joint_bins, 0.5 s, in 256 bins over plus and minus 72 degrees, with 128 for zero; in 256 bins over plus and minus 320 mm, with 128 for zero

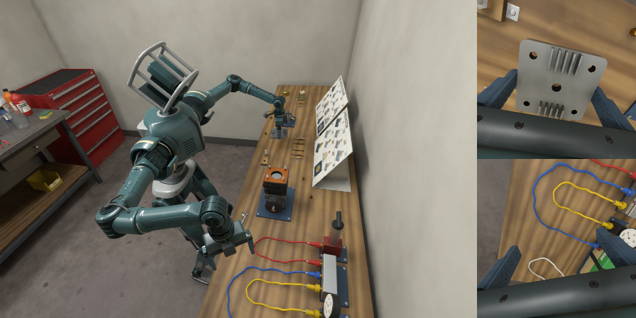R joints 124 75 -112 88 -84 95 -113, 453 -483 309, 12 -1 -99, 82 57 9, 110. L joints 99 74 -118 84 94 -70 17, 437 498 105, 0 0 -100, -15 99 0, 104. Torso joints 430. Base. Camera 634 -824 992, -27 73 -63, 96 28 -9

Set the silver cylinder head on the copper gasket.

128 128 128 128 128 128 128 255 141 111 135 150 131 112 162 217 128 128 128 128
